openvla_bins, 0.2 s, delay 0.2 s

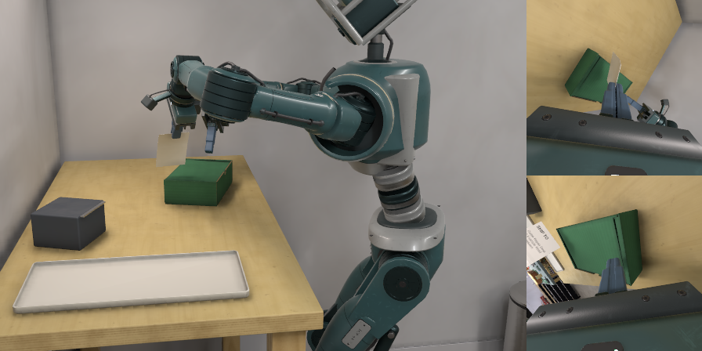R -153 -77 1772, -10 94 -34, 9 35 93, 0. L -212 -105 1522, -23 60 77, -29 -80 53, 0. Base. Camera 512, 0 -96 -27

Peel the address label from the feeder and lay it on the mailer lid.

127 127 123 120 128 126 0 140 127 164 129 166 139 1 128 128 128
